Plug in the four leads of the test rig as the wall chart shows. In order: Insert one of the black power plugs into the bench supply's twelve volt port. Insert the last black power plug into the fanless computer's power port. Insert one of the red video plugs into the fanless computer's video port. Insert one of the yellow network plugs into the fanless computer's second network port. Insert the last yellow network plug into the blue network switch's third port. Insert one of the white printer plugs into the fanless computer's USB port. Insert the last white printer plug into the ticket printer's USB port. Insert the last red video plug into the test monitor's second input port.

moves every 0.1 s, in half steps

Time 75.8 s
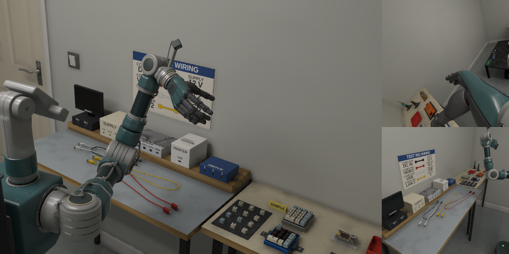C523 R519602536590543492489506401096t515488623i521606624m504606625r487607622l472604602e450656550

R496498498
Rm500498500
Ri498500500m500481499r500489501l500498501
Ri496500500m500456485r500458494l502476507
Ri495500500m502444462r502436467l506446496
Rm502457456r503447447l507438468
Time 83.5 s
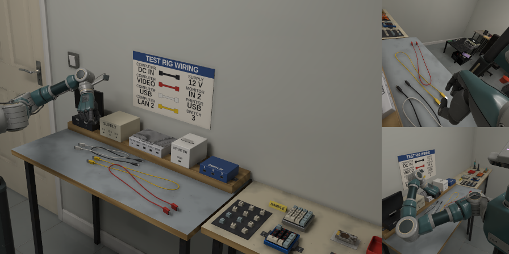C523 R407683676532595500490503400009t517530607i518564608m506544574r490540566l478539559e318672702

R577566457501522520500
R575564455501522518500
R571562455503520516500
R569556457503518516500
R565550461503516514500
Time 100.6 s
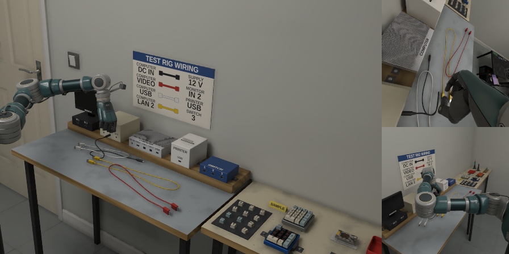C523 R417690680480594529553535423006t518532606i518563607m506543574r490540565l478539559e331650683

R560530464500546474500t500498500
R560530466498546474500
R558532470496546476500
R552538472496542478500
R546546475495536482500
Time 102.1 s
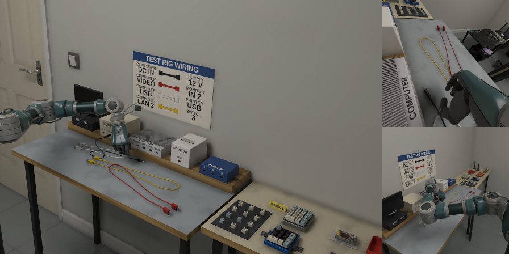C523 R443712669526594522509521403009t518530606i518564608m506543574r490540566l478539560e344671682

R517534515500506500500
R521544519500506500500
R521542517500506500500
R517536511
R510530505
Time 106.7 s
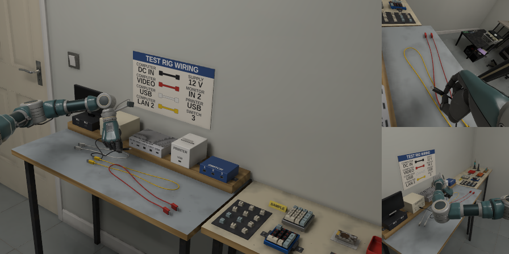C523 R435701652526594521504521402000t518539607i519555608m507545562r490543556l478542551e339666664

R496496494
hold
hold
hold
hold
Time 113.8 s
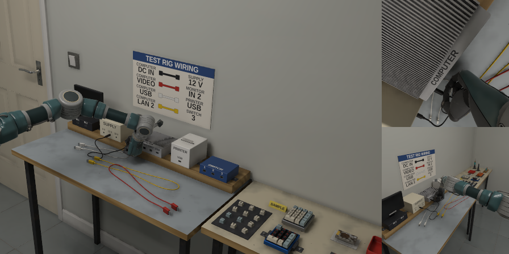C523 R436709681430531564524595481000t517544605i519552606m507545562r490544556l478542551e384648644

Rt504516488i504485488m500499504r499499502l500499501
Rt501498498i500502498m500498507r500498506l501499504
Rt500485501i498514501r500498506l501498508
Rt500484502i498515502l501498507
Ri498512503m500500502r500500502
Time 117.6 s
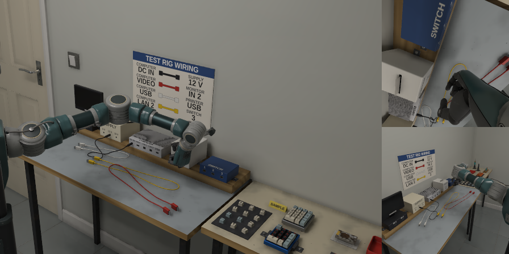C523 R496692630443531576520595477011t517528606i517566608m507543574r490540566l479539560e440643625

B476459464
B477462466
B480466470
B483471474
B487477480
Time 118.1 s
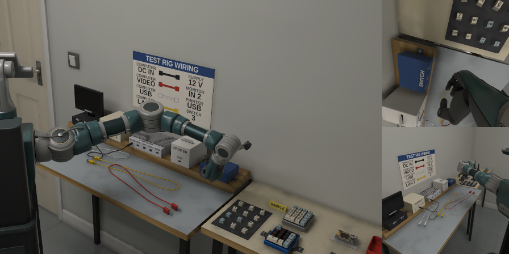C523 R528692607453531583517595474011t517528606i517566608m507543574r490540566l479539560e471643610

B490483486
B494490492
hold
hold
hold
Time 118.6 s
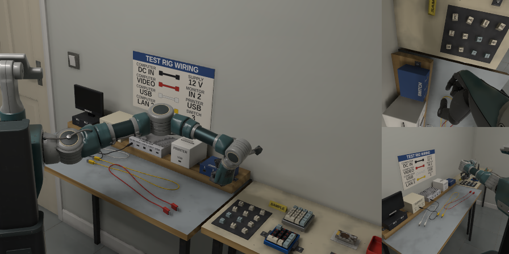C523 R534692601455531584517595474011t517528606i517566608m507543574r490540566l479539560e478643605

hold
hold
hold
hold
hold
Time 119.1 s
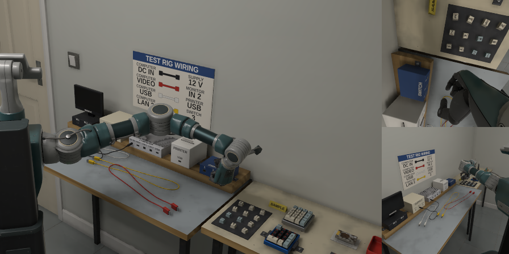C523 R534692602455531584516595474011t517528606i517566608m507543574r490540566l479539560e478643605

R492498499496504496500i500499500
R486500497490510495500t501504499i501496499m500500499r500500499l500500499e485478519
R476500494481518491500t500501500i500499500m499500500r500501500l500499500e470460536
R467498492473526488500t500504499i500496499m500500499r500500499l500500499e455446549
R459498491467532486500t500499501i500501501m500500501r500500501l500500501
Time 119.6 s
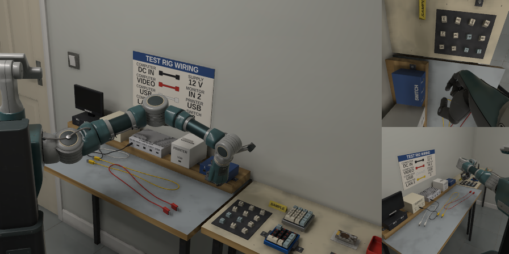C523 R531692600469544584518590460008t518530606i518563607m506543574r490540566l478539559e472635613

R455498489461536487500
R455500489457538489500
R455502489457538491500
R455502489458536495500
R457502491458536497500
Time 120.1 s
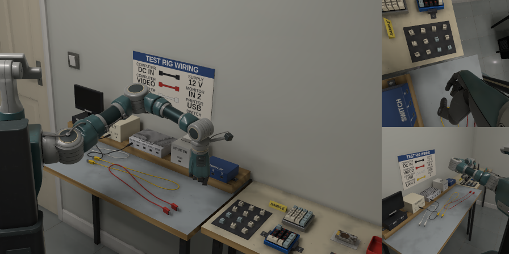C523 R522694597499571570508570429009t518529607i518564608m506543574r490540567l478539560e452633633

R459502493458538501500
R459502491458538503500
R459502491458538507500
R461502491459538509500
R463504493459538513500
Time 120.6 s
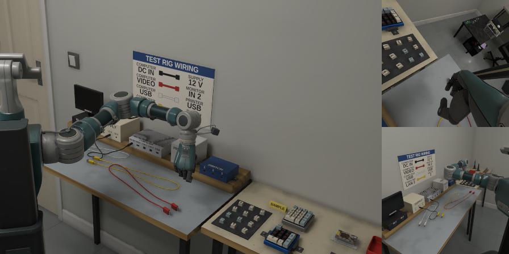C523 R512696594516592535479537410009t518529607i518564608m506543574r490540567l478539560e437647644

R463504493461538517500e491562509
R465504492463538519500
R465508490465536520500
R465518490467536522500
R467530490469534522500e519526491
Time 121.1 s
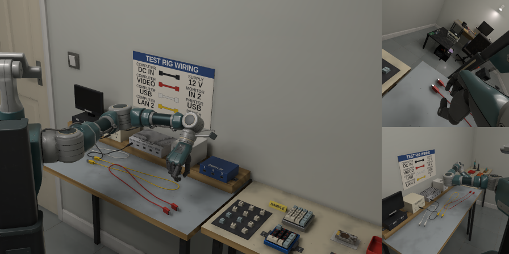C523 R502698591506600496445500416009t518529607i518564608m506543574r490540567l478539560e436660645

R471542490475530522500e521500490
R475546490481524519500e523482490
R481538493487516513500e521492490
R488526495493510509500
R492512497
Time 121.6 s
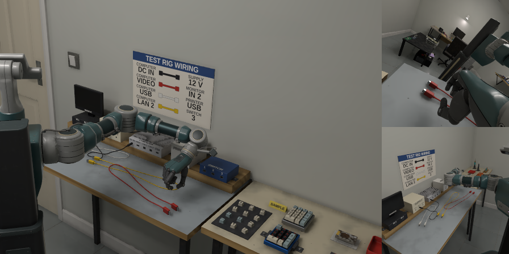C523 R495708588487597477430475433009t518529607i518564608m506543574r490540567l478539560e441660643

hold
R498500498
hold
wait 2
R496508494
R493520490
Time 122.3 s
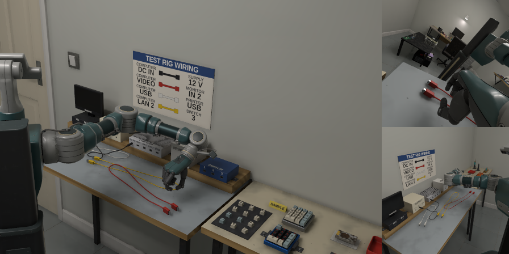C523 R494710588486596477430474434009t518529607i518564608m506543574r490540567l478539560e441660643

R489536485
R487546481
R487548483
R491540485500500498500
R495532488
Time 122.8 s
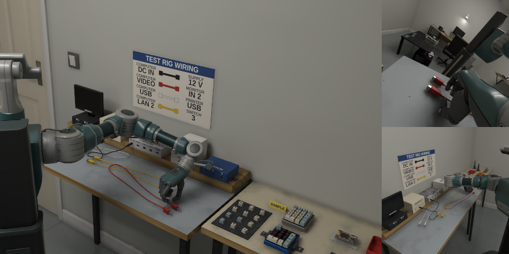C523 R492720585486596477430474434009t518529607i518564608m506543574r490540567l478539560e440665643

R497524492
R500516494
R500512496
hold
R498512496
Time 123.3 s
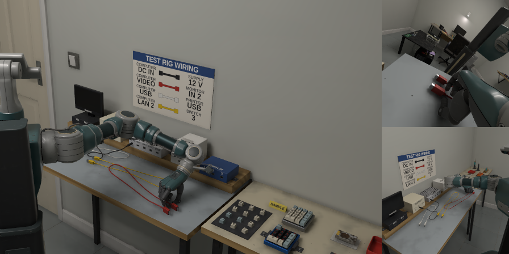C523 R492724583488597477430475433009t517530606i518564608m506543574r490540567l478539560e441666643

hold
hold
R496504496t501505501i500495500
R496500496t501505500
R496498496t501505500i500494500
Ri501494500
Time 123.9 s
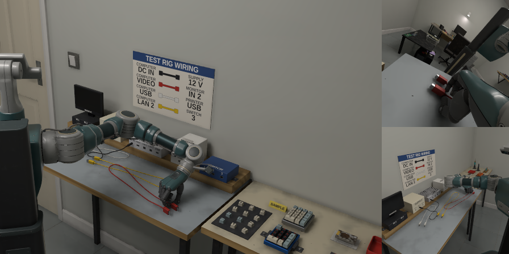C523 R492724583488597478430476433003t517534607i518560608m506543574r490540567l478539560e441666643

Ri501494500
R496500496498500502500t500501500i501494500
Rt500502500i501495499
R498498498t500499500i500499499
Rt501512493i502488492m500500498r500500498l501500498
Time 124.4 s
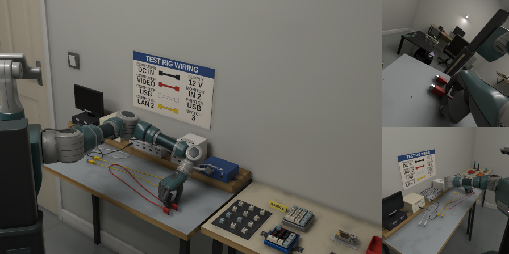C523 R492724583486596477430474434000t517535607i519553609m507543574r490540567l478539560e441666643

Rt503523484i505478482m500500497r500500497
R500496498t505530476i507473474m500500497l501500497
R500490498m500500497r500500497l501500497
R498478498t505529477i507474476m500500497r500500497
R498464498t505529477m500500497r500500497l500500498
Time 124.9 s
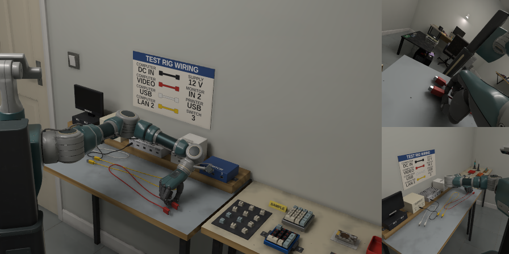C523 R492722583486596477430474434000t517538605i519551607m507543570r490540562l479539556e441665643

R498442498m500500497r500500497l500500498
R498426498t505529476i507473475m500500497r500500497l500500498
R498422496
R498426496t505528477m500500497r500501497l500501498e502482500
R500444498
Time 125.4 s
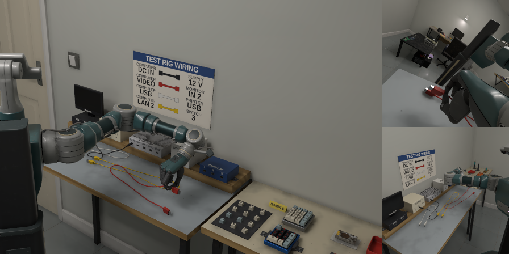C523 R491704583486596477430474434000t517539606i519551607m507543566r491540559l479540553e439658644

R500464498t506529476i507473474m500501498
R500482496t506529475i508472473m500501498r499501499l500501499
hold
hold
R498500498m500501499r500501499l500501499
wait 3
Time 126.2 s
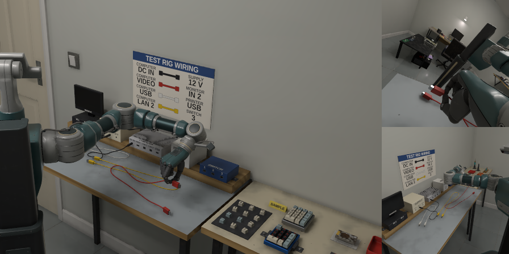C523 R492699583486596477430474434000t517539606i519551608m507545562r490542556l478542551e439657644

R498500498
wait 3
Re504490500
Re508466495
Re510448493
R498500496e509444491
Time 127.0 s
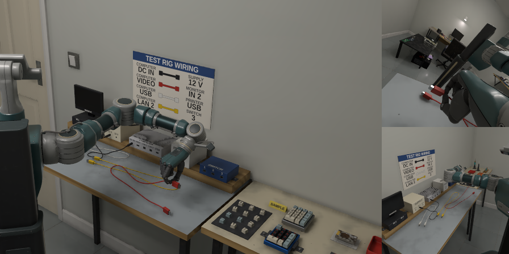C523 R492699583486596477430474434000t517539606i519551608m507545562r490542556l478542551e440651644

Re509444489
Re509458489
R498498498
hold
hold
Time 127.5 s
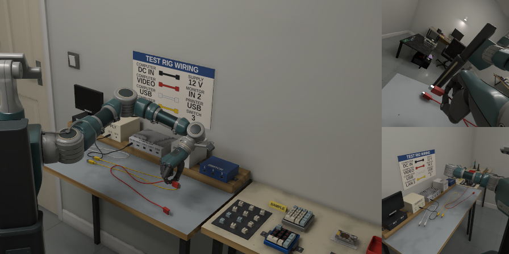C523 R491699583486596477430474434000t517539606i519551608m507545562r490542556l478542551e440642642

B502502500
B509508500
B521518500
B532528501
B539534501
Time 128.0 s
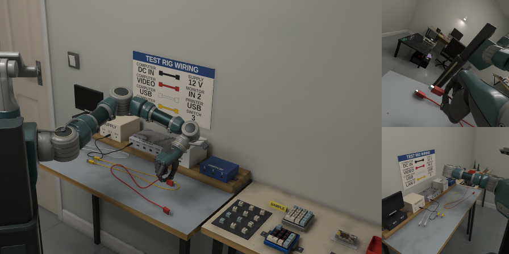C523 R484699588486596477430474434000t517539606i519551608m507545562r490542556l478542551e432642648

B540535501
B536531501
B527523501
B514511500
R504502494
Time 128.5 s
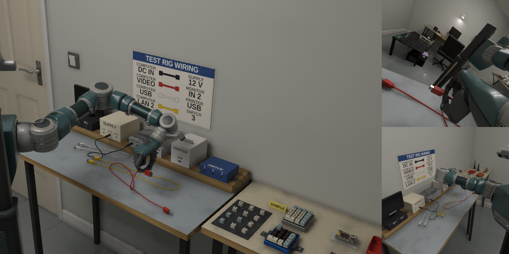C523 R464699602487596476430474434000t517539606i519551607m507545562r490542556l478542551e414642660

hold
hold
hold
hold
hold
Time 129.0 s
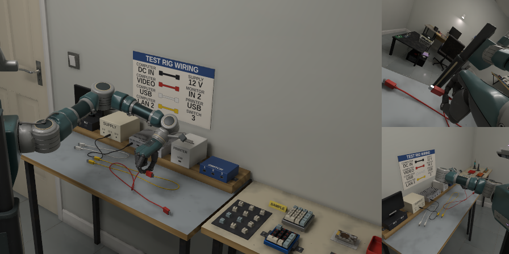C523 R466699601487596477430474433000t517539606i519551607m507545562r490542556l478542551e414642660

hold
hold
hold
hold
R494498502504496496500
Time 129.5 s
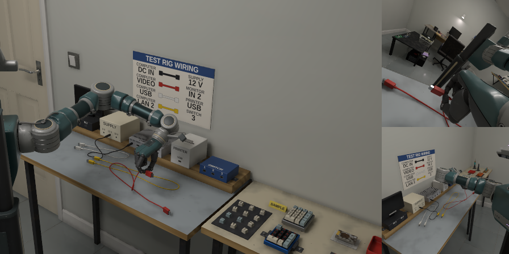C523 R465699601487596477430474433000t517539606i519551607m507545562r490542556l478542551e414642660

R487498509508488493500
R477498516513478487500
R470500524519472483500
R464498531525464480500
R462498533531460480500
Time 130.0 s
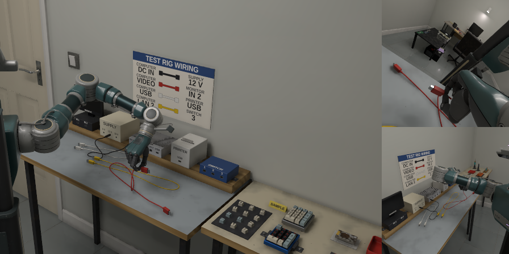C523 R459699608504600492447496415000t517539606i519551607m507545562r490542556l478542551e398634664

R462500533533458482500
R464500533533458486500
R464500533535458488500
R464502533535458490500
R464502533536458494500
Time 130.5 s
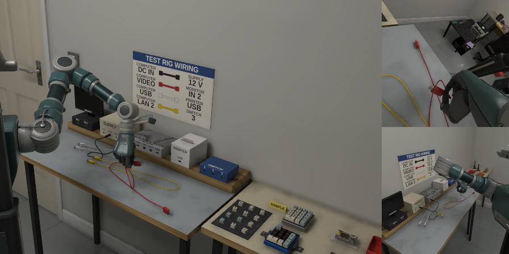C523 R450700619512595528484529406000t517539606i519551607m507545562r490542556l478542551e377616659

R466502534538458495500
R468502534538458499500
R466502534538458501500
R468502534536458503500
R468504534537458507500
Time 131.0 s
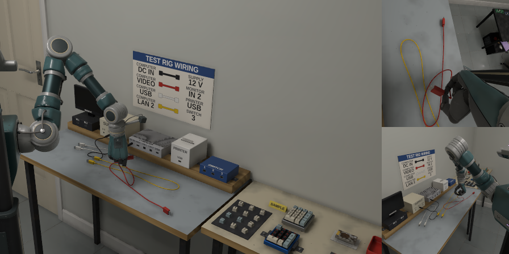C523 R441700630494580560518560422000t517539606i519551607m507545562r490542556l478542551e378593641

R470504536537458511500
R471504538535458514500e579458424
R469504538533458516500e582474432
R469504540533458518500e586490444
R471506540533458520500e582510474
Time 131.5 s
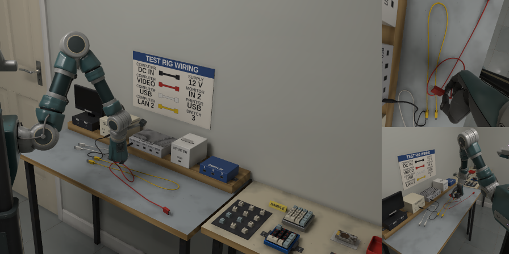C523 R433700640462558572531582451000t517539606i519551607m507545562r490542556l478542551e398583622

R475510542530458522500e580526494
R479520546526460522500e588536496
R483528549524464522500e592546498
R491530545517472519500
R497528536511482513500
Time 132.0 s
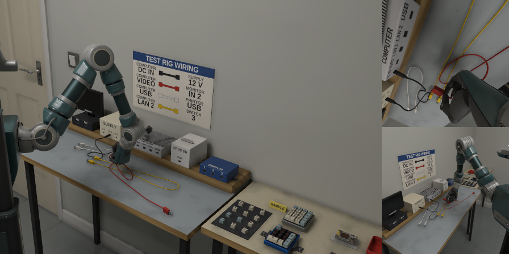C523 R427706653428530563524596482000t517539606i519551607m507545562r490542556l478542551e420592621

R500520526507490508500
R503512518504494504500
R503506508
R500502502
hold
R500498498500500500500
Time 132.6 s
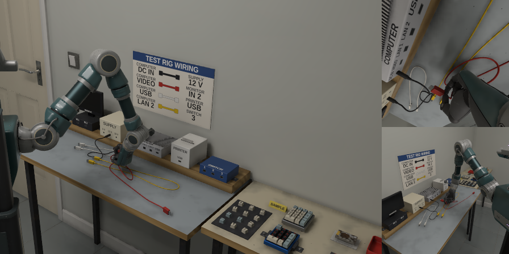C523 R427708656425526560522597485000t517539606i519551607m507545562r490542556l478542551e425596622

hold
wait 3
Rt505528477i507473475r500501500
Rt505526480i507475478m500500501
Rt505523483i506477481l500500501
Rt504521485i505479483m500499502r500500501l501499501
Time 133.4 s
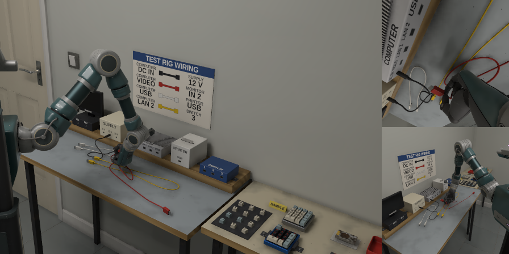C523 R428708656425526560521597485000t517539606i519551608m507545563r490543556l478542551e425597622

Rt503519487i504481485m500499502r500500502
Rt503517489i504483488m500499502r500499502l501499502
R504498502500500502500t502514491i503486490m500500502r500499502
R513500511500498506500t502511494i503488493m500500503r500499502l500499502
R524504524501498514500t501508496i502491495r500499502l500499502
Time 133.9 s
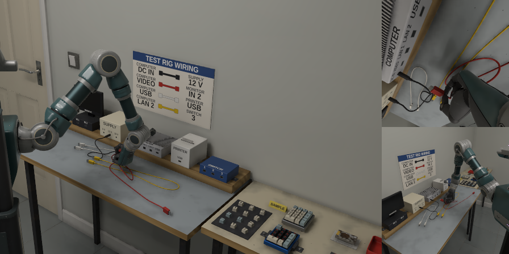C523 R429708658424524560520597485000t517537607i519551608m507544566r490542559l479541553e426598623

R537506540501498520500t501505498i501494497m500500503r500500502
R543506545501498520500m500500503r500500502l500500502
R539504541501498516500r500500502
R526502530501498510500t501506497m499500502r500499502l501500502
R515500519
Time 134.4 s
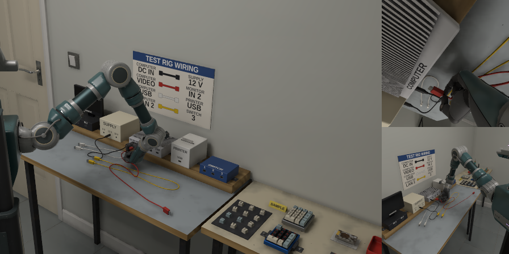C523 R438709668420512558505599486000t517537607i519551609m507544570r490541562l478540556e434608626

R507498508
hold
hold
R505500508508510501500
R511502515512518503500
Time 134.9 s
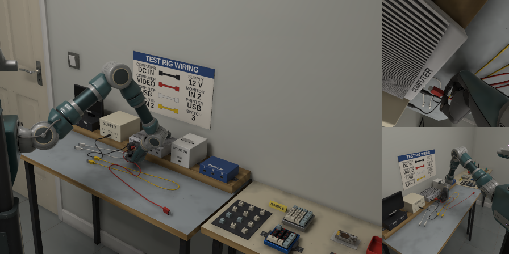C523 R440709670421511560504599488000t517537607i519551609m506544570r490540563l479540557e435609626

R511502513510514503500
R507500508
R502498506
R502498506
R505498508500498498500
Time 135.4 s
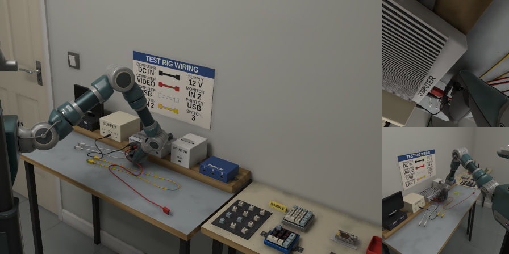C523 R442710673425507565502600492000t517537607i519551609m506544570r490540563l479540557e438611624

R507498510
R507498508
R504498506500500500500
hold
hold
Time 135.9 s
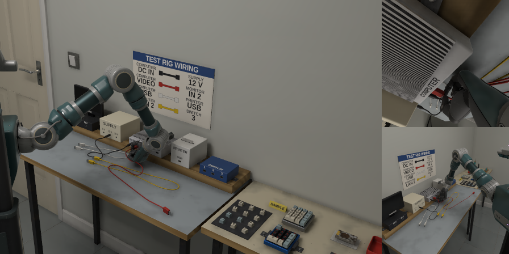C523 R443710674424507565502600492000t516537607i519551609m506544570r490540563l479540557e438611625

R507498510
R511498517500498500500
R511496519
R509496517t503507496i502492495
R511496519500500498500
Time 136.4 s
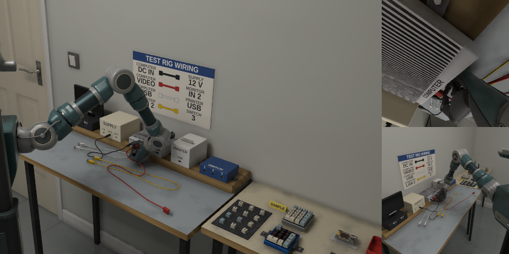C523 R444709675423507564502600491000t516537607i519552609m506544570r490540563l479540557e438613625

R511498521
R509498515502502498500t502509495i502490493
R503500508
R498500500502504498500
R496500496t503511494i502489492m500500499r500501499l500500499
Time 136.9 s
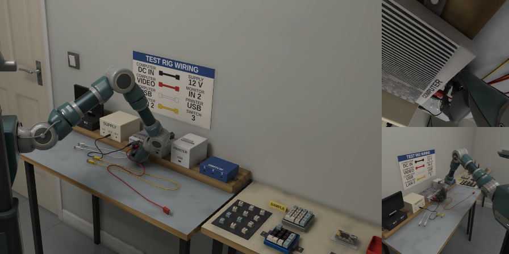C523 R444710675425507565502600492000t516537607i520552609m506544570r490540563l479540557e438612625

R496500496
Rt502512494i502488492
R498498496500500500500t503513493
Ri503487491
Rt503513492
Rt502508495i502493494m500500501
Rt502499498i500505498m500500502r499500502l500500502
Rt501492499i498513499m500499504
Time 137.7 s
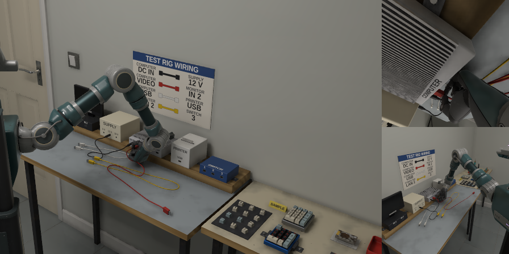C523 R444710675425507565502600492000t516537607i519551608m506544570r491541562l479540556e438611625

Rt501491500i498515500
Rt500491501m500500502r500500502l500500502
Rt500497500i500504500m500501501
hold
Ri500499500m500500501r500499501l501499501
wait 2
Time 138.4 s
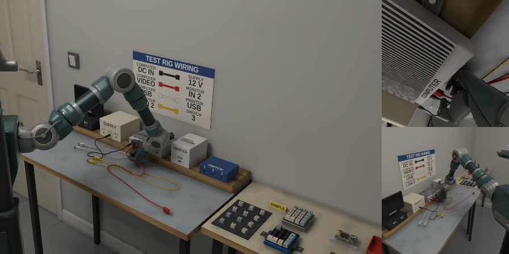C523 R443710675425507565502600492011t518528606i517566608m506543574r490540566l479539560e438611625

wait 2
R503498492
R511498483
R520496471
R525490460
R522478446e493498509
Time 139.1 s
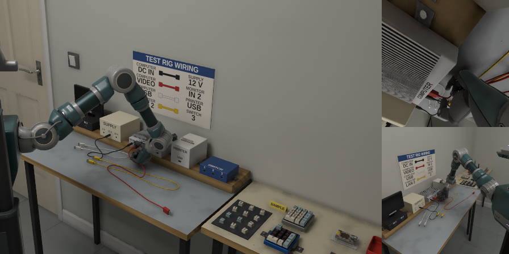C523 R447709670425507565502600492011t518528606i517566608m506543574r490540566l479539560e439611623

R510466439e481488513
R494454436e476472502
R484446439e477464490
R485454451e481470491
R488470469
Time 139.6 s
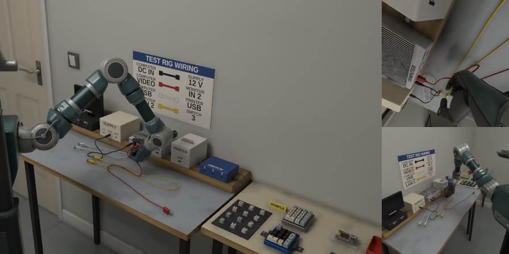C523 R447698655425507566503600492011t518528606i517566608m506543574r490540566l479539560e432603623

R493488484
R498496494
hold
R498498498
hold
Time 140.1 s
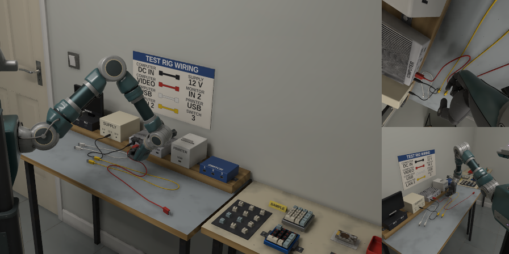C523 R446696653425507565502600492011t518528606i517566608m506543574r490540566l479539560e431602623

B494500505
B483500514
B469500525
B458500534
B450500541
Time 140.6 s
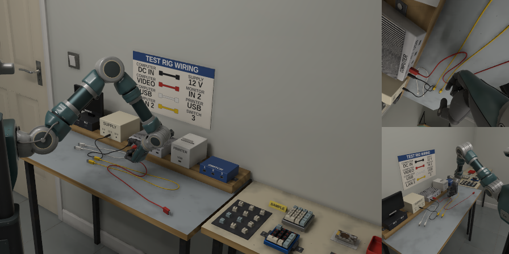C523 R443696649421507560503600492011t518528606i517566608m506543574r490540566l479539560e430602618

B444499546
B440499549
B439498550
B441499548
B446499545
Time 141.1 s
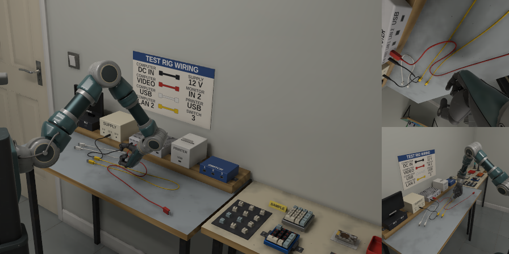C523 R435696634410507544504600493011t518528606i517566608m506543574r490540566l479539560e428602603

B453499539
B462499532
B473500523
B485500513
hold
